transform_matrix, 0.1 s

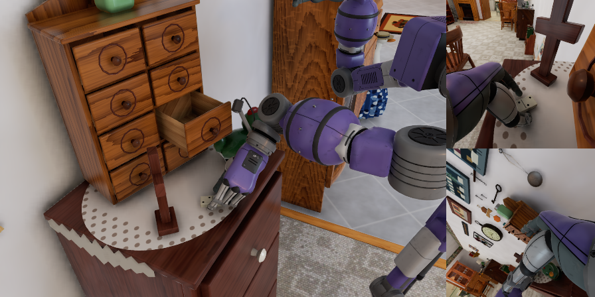R 262 -364 343, 55 83 -1, 83 -55 3, 96, tips 15 -12 123, 21 106 124, 4 106 125, -13 107 122. L 624 -133 18, 50 -28 -82, -50 -87 0, 24, tips 15 -19 125, 15 -74 125, 6 -43 75, -10 -40 66. Camera 769 439 564, -23 -78 -58, -95 32 -5
right matrix: -0.020 0.834 0.552 0.262 0.021 -0.551 0.834 -0.364 1.000 0.028 -0.006 0.343; gripper: 0.096; thumb: 0.015 -0.012 0.123; index: 0.021 0.106 0.124; middle: 0.004 0.106 0.125; ring: -0.013 0.107 0.122
left matrix: 0.710 -0.495 0.500 0.624 -0.406 -0.869 -0.284 -0.133 0.575 -0.002 -0.818 0.018; gripper: 0.024; thumb: 0.015 -0.019 0.125; index: 0.015 -0.074 0.125; middle: 0.006 -0.043 0.075; ring: -0.010 -0.040 0.066

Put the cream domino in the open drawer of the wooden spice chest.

left matrix: 0.710 -0.495 0.500 0.625 -0.406 -0.869 -0.284 -0.134 0.575 -0.002 -0.818 0.014; middle: 0.006 -0.044 0.075; ring: -0.010 -0.041 0.066
